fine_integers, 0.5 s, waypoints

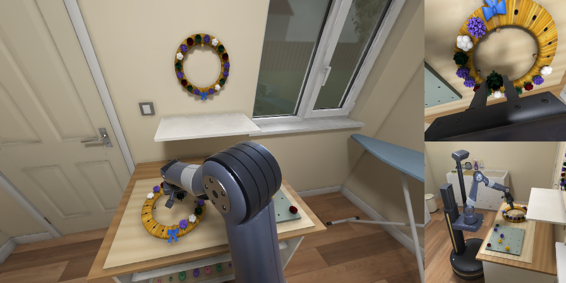R 502 207 139, 33 0 -94, 0 100 0, 35. Base. Head -10 30. Camera 30 138 691, 85 -15 -50, -17 -98 0
50223,20730,13919,-46,28020,-51,3457,0,0,0,-1750,5238

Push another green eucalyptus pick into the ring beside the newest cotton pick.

54546,37890,12470,-68,28000,24,2475,3,18,-1,-1751,5242
